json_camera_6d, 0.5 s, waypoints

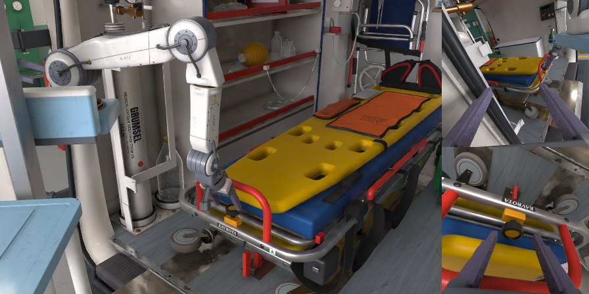R 19 170 1164, 26 56 79, -90 -15 40, 60. L -615 -244 1318, 97 24 1, -13 57 -81, 80. Camera 985, -2 -92 -39
{"right": {"position": [0.019, 0.170, 1.164], "rotation": [-0.343, 0.818, -0.462, -0.903, -0.150, 0.403], "gripper": 0.060}, "left": {"position": [-0.615, -0.244, 1.318], "rotation": [0.196, -0.788, -0.584, -0.132, 0.569, -0.812], "gripper": 0.080}}

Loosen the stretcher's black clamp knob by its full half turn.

{"right": {"position": [0.036, 0.194, 1.196], "rotation": [-0.299, 0.889, -0.347, -0.903, -0.146, 0.405], "gripper": 0.057}, "left": {"position": [-0.615, -0.244, 1.318], "rotation": [0.196, -0.788, -0.584, -0.132, 0.569, -0.812], "gripper": 0.080}}
